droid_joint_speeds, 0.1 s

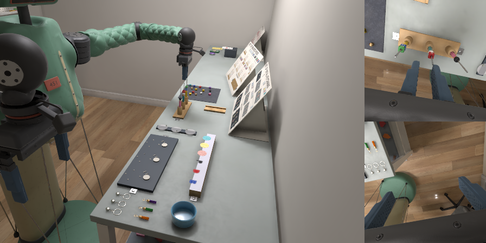R joints 19 108 -6 124 112 -91 30, 508 -539 1191, 0 0 -100, 0 -100 0, 110. L joints 83 84 -76 127 -86 96 43, 561 462 1053, 1 0 -100, -1 -100 0, 21. Torso joints 656. Base. Camera 834 -859 1526, -18 86 -48, 97 23 4

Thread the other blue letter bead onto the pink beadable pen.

[0.00, 0.00, 0.00, 0.00, 0.00, 0.00, 0.00, 0.00, -0.11, 0.30, 0.05, -0.23, -0.02, -0.14, -0.45, 0.81, 0.000, 0.000, 0.000, 0.00]
